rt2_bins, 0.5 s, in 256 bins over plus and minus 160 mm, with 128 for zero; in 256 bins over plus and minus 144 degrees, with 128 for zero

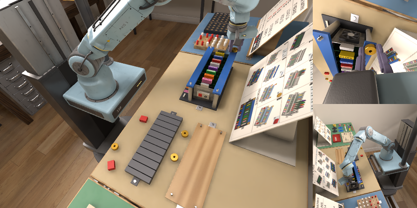R 567 336 111, 0 0 -100, 90 44 0, 24. Base. Camera 632 -383 567, -37 53 -76, 88 46 -11

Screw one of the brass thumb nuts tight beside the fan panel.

0 129 137 128 128 128 76 254 128 128 128
